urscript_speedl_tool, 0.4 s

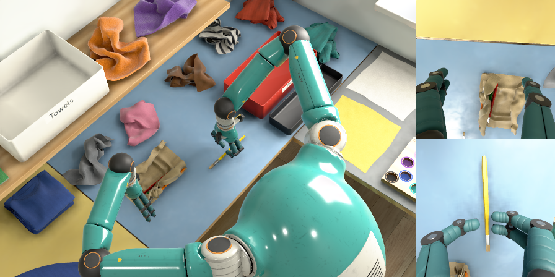R 5 1593 1059, 1 100 0, 73 -1 -68, 18, tips 0 -18 129, 12 17 130, -12 17 130. L -298 1539 823, 0 100 1, -76 -1 65, 126, tips 0 75 146, 12 -74 147, -12 -74 147. Base. Camera 1614, -3 82 57, 100 4 0

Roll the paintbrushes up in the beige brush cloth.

speedl(in_tool([0.001, 0.005, 0.029, 0.02, 0.00, 0.04]), a=5) # right
rq_move(218) # right
set_thumb([0.000, 0.000, 0.000]) # right
set_index([0.000, 0.000, 0.000]) # right
set_middle([0.000, 0.000, 0.000]) # right
speedl(in_tool([0.000, 0.000, 0.000, 0.00, 0.00, 0.00]), a=5) # left
rq_move(0) # left
set_thumb([0.000, 0.000, 0.000]) # left
set_index([0.000, 0.000, 0.000]) # left
set_middle([0.000, 0.000, 0.000]) # left
set_base([0.000, 0.000, 0.000])
